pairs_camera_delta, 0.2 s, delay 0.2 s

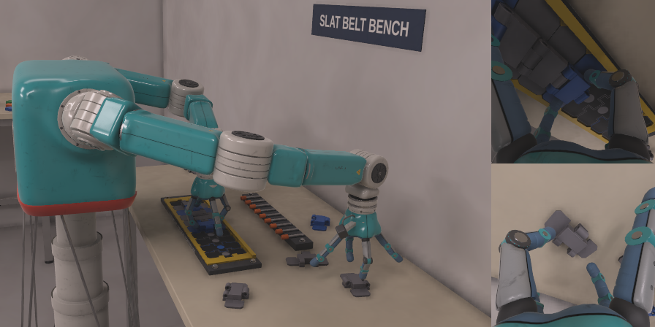R 234 214 1182, -3 96 29, -16 -29 94, 62, tips 0 -38 123, 94 0 111, 0 37 123, -94 0 111. L -97 152 1427, -3 96 29, 93 -7 35, 44, tips 0 28 122, 98 0 106, 0 -30 123, -98 0 107. Base. Camera 586, 3 -96 -29

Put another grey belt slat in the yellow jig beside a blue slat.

R: position x=+0 y=+0 z=+0 grip=+1 thumb thumb_x=+0 thumb_y=+1 thumb_z=+0 index index_x=+3 index_y=+0 index_z=-3 middle middle_x=+0 middle_y=+0 middle_z=+0 ring ring_x=-3 ring_y=+0 ring_z=-3 | L: position x=+0 y=-6 z=-2 grip=+18 thumb thumb_x=+0 thumb_y=+9 thumb_z=+1 index index_x=-2 index_y=+0 index_z=+2 middle middle_x=+0 middle_y=-9 middle_z=+0 ring ring_x=+1 ring_y=+0 ring_z=+1 | base forward=+0 left=+0 turn_left=+0.0
